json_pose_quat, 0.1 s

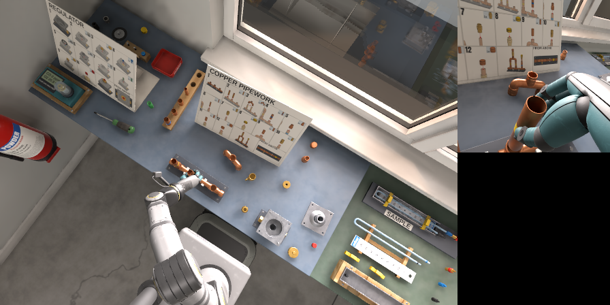R 351 273 141, 33 31 -89, 68 -73 0, 17, tips 13 24 104, 18 54 105, 3 53 105. Base. Camera 315 102 1176, 17 9 -98, 53 -85 2
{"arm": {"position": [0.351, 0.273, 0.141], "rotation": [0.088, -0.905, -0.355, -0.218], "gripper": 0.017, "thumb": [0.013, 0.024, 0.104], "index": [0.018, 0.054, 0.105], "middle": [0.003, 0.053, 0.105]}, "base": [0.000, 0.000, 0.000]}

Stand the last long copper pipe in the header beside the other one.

{"arm": {"position": [0.352, 0.272, 0.139], "rotation": [0.081, -0.907, -0.353, -0.215], "gripper": 0.001, "thumb": [0.013, 0.029, 0.103], "index": [0.018, 0.052, 0.105], "middle": [0.003, 0.051, 0.104]}}
